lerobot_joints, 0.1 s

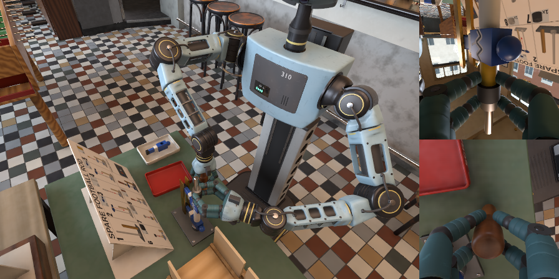R joints 99 17 -129 107 -92 52 111, 379 -56 72, -1 0 -100, -92 40 0, 7, tips 20 -11 130, 19 12 130, -19 10 130, -19 -12 130. L joints 19 46 -42 102 -36 28 -9, 503 54 222, 42 -91 -1, 91 42 0, 14, tips 19 14 129, 19 -16 130, -19 -17 131, -19 17 130. Torso joints 686. Base. Camera 768 351 847, -51 -50 -70, -72 69 3
{"right_j1.pos": 99.2, "right_j2.pos": 17.0, "right_j3.pos": -129.5, "right_j4.pos": 106.9, "right_j5.pos": -91.7, "right_j6.pos": 52.5, "right_j7.pos": 111.0, "right_grip.pos": 6, "right_thumb_x.pos": 20.4, "right_thumb_y.pos": -11.0, "right_thumb_z.pos": 129.9, "right_index_x.pos": 18.6, "right_index_y.pos": 12.4, "right_index_z.pos": 130.1, "right_middle_x.pos": -18.6, "right_middle_y.pos": 10.0, "right_middle_z.pos": 129.5, "right_ring_x.pos": -18.6, "right_ring_y.pos": -11.5, "right_ring_z.pos": 130.1, "left_j1.pos": 18.7, "left_j2.pos": 46.1, "left_j3.pos": -42.2, "left_j4.pos": 102.3, "left_j5.pos": -35.9, "left_j6.pos": 27.6, "left_j7.pos": -9.2, "left_grip.pos": 12, "left_thumb_x.pos": 18.6, "left_thumb_y.pos": 13.9, "left_thumb_z.pos": 129.4, "left_index_x.pos": 18.6, "left_index_y.pos": -15.8, "left_index_z.pos": 129.9, "left_middle_x.pos": -18.6, "left_middle_y.pos": -17.1, "left_middle_z.pos": 130.5, "left_ring_x.pos": -18.6, "left_ring_y.pos": 17.0, "left_ring_z.pos": 130.3, "t1.pos": 685.7, "forward.pos": 0.0, "left.pos": 0.0, "turn_left.pos": 0.0}

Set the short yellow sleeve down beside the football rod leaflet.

{"right_j1.pos": 98.5, "right_j2.pos": 17.1, "right_j3.pos": -129.4, "right_j4.pos": 106.7, "right_j5.pos": -92.5, "right_j6.pos": 52.4, "right_j7.pos": 111.2, "right_grip.pos": 29, "right_thumb_x.pos": 18.9, "right_thumb_y.pos": -25.5, "right_thumb_z.pos": 131.0, "right_index_x.pos": 18.6, "right_index_y.pos": 25.2, "right_index_z.pos": 131.2, "right_middle_x.pos": -18.6, "right_middle_y.pos": 25.5, "right_middle_z.pos": 131.2, "right_ring_x.pos": -18.6, "right_ring_y.pos": -24.8, "right_ring_z.pos": 131.2, "left_j1.pos": 18.5, "left_j2.pos": 45.9, "left_j3.pos": -42.2, "left_j4.pos": 102.2, "left_j5.pos": -35.9, "left_j6.pos": 27.7, "left_j7.pos": -9.4, "left_grip.pos": 0, "left_thumb_x.pos": 18.6, "left_thumb_y.pos": -14.0, "left_thumb_z.pos": 113.4, "left_index_x.pos": 18.6, "left_index_y.pos": 25.1, "left_index_z.pos": 100.5, "left_middle_x.pos": -18.6, "left_middle_y.pos": 25.7, "left_middle_z.pos": 99.2, "left_ring_x.pos": -18.6, "left_ring_y.pos": -26.0, "left_ring_z.pos": 99.3, "t1.pos": 686.8, "forward.pos": -0.1, "left.pos": -0.2, "turn_left.pos": 0.0}
